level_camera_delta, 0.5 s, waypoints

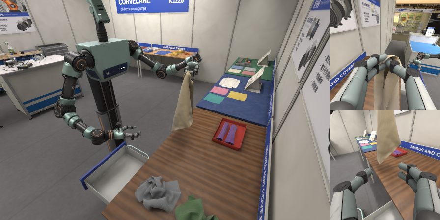R -199 641 742, 85 21 48, 49 0 -87, 59, tips 0 -39 146, 12 37 147, -12 38 146. L 160 327 933, -30 17 -94, -95 0 31, 0, tips 0 7 145, 12 -2 146, -12 -3 146. Base. Camera 1716, -1 55 84, 100 2 0

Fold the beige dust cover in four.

R500499501500500500501t500500500i500500500m500500500 L466500515500500500500t500475485i500520489m500518490 B533506500
